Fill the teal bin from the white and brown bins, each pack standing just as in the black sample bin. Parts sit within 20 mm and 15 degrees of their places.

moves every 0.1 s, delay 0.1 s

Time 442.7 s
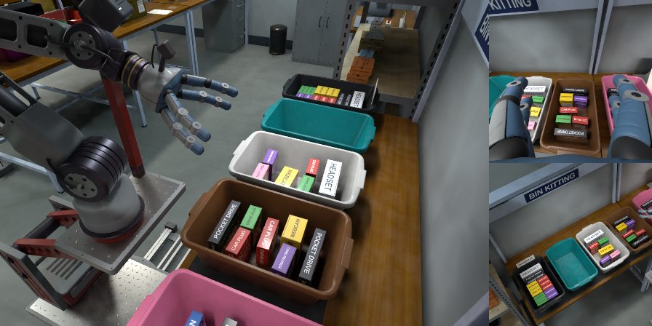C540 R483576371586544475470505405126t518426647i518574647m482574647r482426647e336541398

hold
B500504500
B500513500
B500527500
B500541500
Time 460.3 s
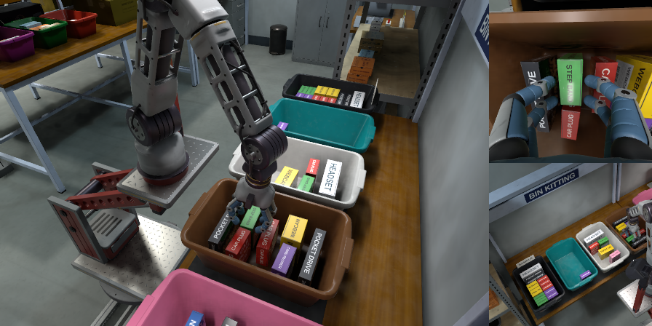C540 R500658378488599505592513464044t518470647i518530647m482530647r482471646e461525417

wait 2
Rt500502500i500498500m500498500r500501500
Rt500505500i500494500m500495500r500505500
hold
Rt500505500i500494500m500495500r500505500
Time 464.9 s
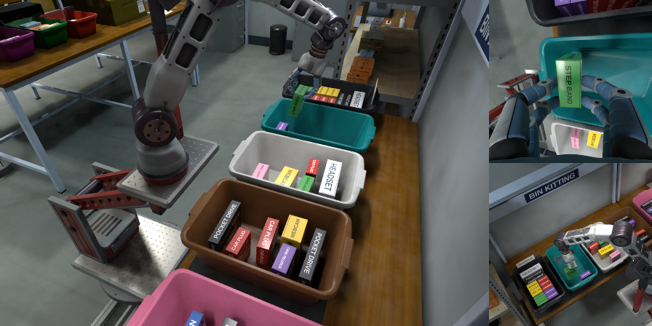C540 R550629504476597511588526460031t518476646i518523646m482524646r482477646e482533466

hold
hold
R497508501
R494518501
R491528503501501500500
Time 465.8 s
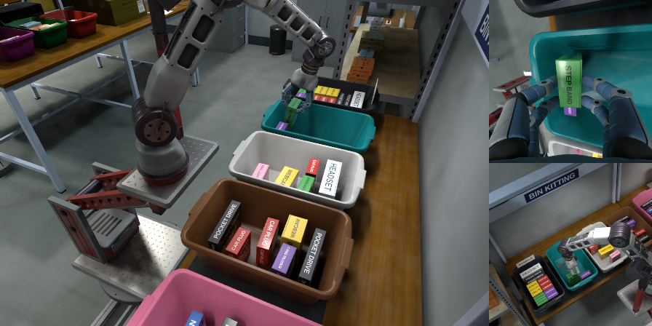C540 R544645505476596512587526459031t518476646i518523646m482524646r482477646e484534468

R494533501
R496525501
R497517501
R499512500
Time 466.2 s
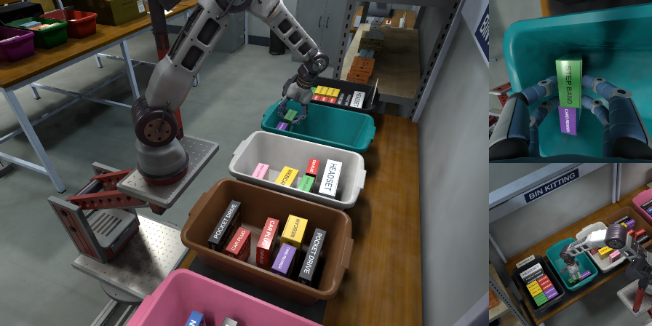C540 R542657506476597512587526459031t518476646i518523646m482524646r482477646e488538470

R499510500
R499506501
hold
hold
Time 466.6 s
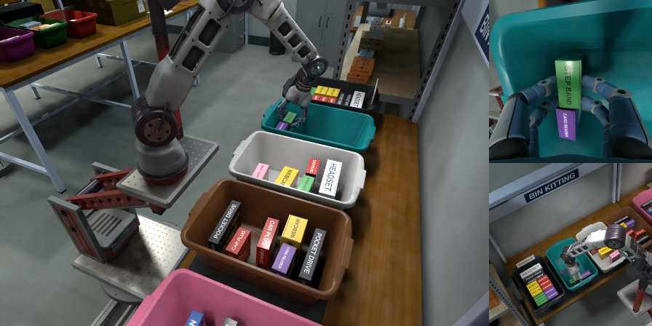C540 R542660505477597512587526459031t518476646i518523646m482523646r482476646e489539471

R500500500500500500500i500489497r500513496
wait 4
R500500500
hold
hold
hold
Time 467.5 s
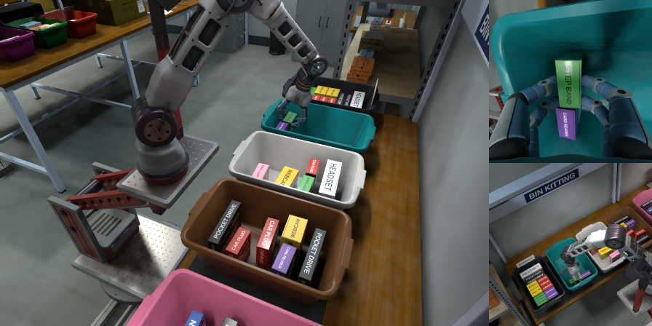C540 R542659505477597511588526459031t518476646i518523646m482523646r482476646e489538471

R500500500
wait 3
Rt500508498i500490498m500490498r500511497
Rt500503499i500496499m500496499r500505499
Rt500499500i500500499m500500499r500499500
Ri500501500m500501500
Rt500499500r500499500
Rt500499500i500501500m500501500
Rt500498500i500502500m500502500r500498500
hold
Ri500501500
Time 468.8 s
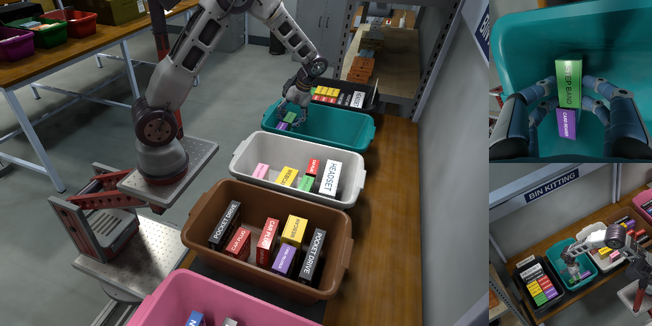C540 R542659505477597511587526459036t518473647i518526646m482526646r482474646e489538471

R500499500i500501500
R500496500
R500492500500500501500
R500487500
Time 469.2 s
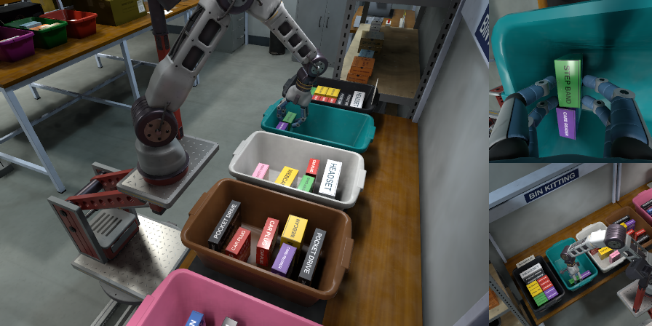C540 R542659505477597512587526459039t518472647i518527646m482527646r482472646e489538471

R499478494500500499500
R498469485499500496500
R495469469498501493500i500501500m500501500
R493475453496501490500
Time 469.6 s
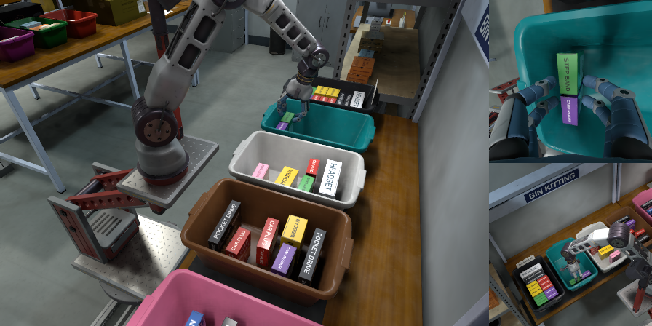C540 R542650503479597511588524459039t518472647i518527646m482527646r482472646e483534468

R491484442495501487500
R490491440495500486500
R489496439496500487500
R490498438496500488500
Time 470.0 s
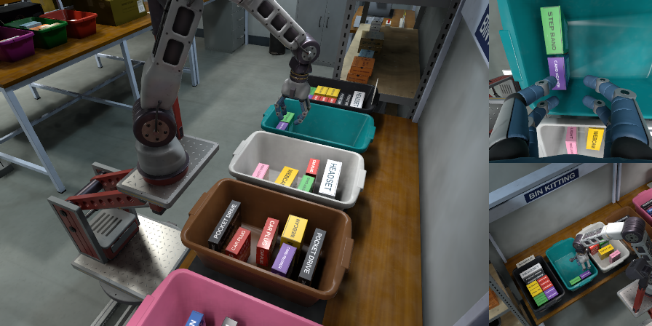C540 R539643481495600506590507457040t518472647i518528646m482528646r482472646e468524457

R490499437496501489500
R490498438496501490500
R490498438496501492500
R491499437496500493500
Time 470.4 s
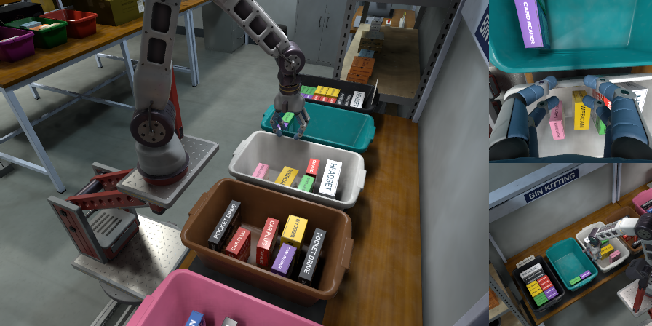C540 R534642455511599501589490456040t518472647i518528646m482528646r482472646e455519448

R491500437497500495500
R491499437498500496500
R492500437498501497500
R492500437498501498500
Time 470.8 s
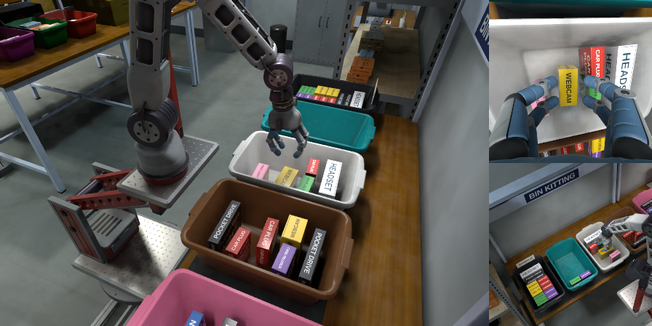C540 R531642430519598498588482457040t518472647i518528646m482528646r482472646e448518443

R492500437
R492500437499500501500
R492500436499500502500
R492501436499501504500
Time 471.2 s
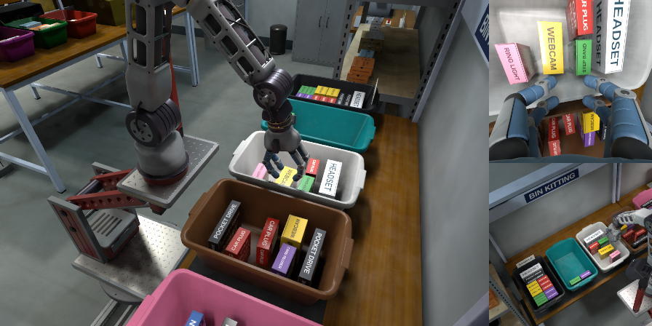C540 R527641404521598497588480456040t518472647i518528646m482528646r482472646e449518436

R492501437500501505500
R493502437500500506500
R493502437501500507500
R493502438501500508500
